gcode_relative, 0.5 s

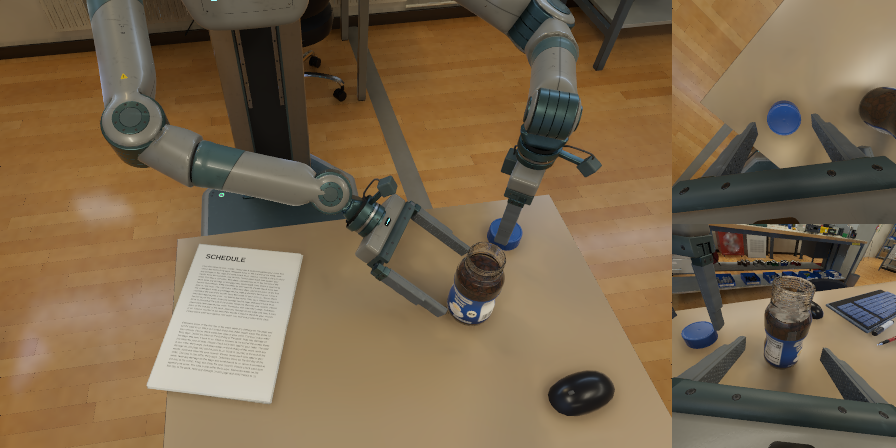R 711 302 72, 49 74 -47, 84 -55 0, 128. L 590 460 58, 0 0 -100, 80 -60 0, 92. Camera 1171 48 830, -63 8 -78, 14 99 -2

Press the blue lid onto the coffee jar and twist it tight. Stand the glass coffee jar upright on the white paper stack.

T1 G91 G1 X24.7 Y35.6 Z-12.3 A-0.2 B0.1 C0.0 S128.0
T2 G91 G1 X0.5 Y-0.1 Z-31.8
